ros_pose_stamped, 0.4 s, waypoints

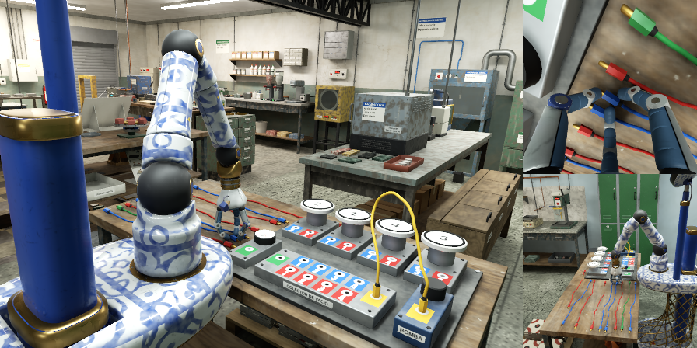R 386 120 881, 0 -11 -99, -2 99 -11, 28, tips 0 -22 147, 19 11 146, -19 11 146. Base. Camera -373 -610 1363, 74 62 -26, 64 -76 3
pose: {position: {x: 0.3863, y: 0.1205, z: 0.8807}, orientation: {x: 0.010, y: -0.998, z: 0.055, w: 0.002}}
gripper: {position: 0.0281}
thumb: {thumb_x: 0.0000, thumb_y: -0.0225, thumb_z: 0.1466}
index: {index_x: 0.0187, index_y: 0.0109, index_z: 0.1464}
middle: {middle_x: -0.0191, middle_y: 0.0110, middle_z: 0.1463}
base: {forward: 0.0000, left: 0.0000, turn_left: 0.000}

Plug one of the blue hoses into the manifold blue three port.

pose: {position: {x: 0.3863, y: 0.1205, z: 0.8747}, orientation: {x: 0.006, y: -0.998, z: 0.057, w: -0.002}}
thumb: {thumb_x: 0.0000, thumb_y: -0.0223, thumb_z: 0.1466}
index: {index_x: 0.0197, index_y: 0.0110, index_z: 0.1463}
middle: {middle_x: -0.0194, middle_y: 0.0111, middle_z: 0.1464}
base: {forward: -0.0001, left: 0.0000, turn_left: 0.000}
